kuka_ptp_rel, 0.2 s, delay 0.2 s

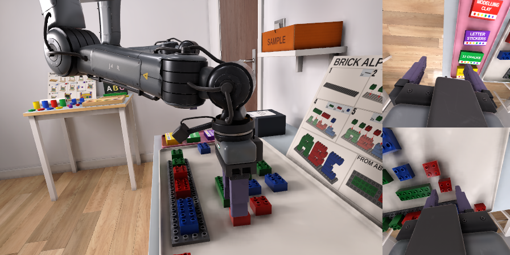R joints 1 2 30 81 -12 -83 -23, 385 -441 809, 0 0 -100, 7 -100 0, 44. L joints -15 6 -21 110 3 -94 19, 319 140 881, 0 0 -100, 0 -100 0, 94. Torso joints 586. Base. Camera 323 -821 1062, -2 96 -28, 100 0 -7

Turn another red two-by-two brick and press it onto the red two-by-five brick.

R: PTP_REL {A1 0.42, A2 0.67, A3 -0.64, A4 -2.91, A5 0.37, A6 2.26, A7 0.18}
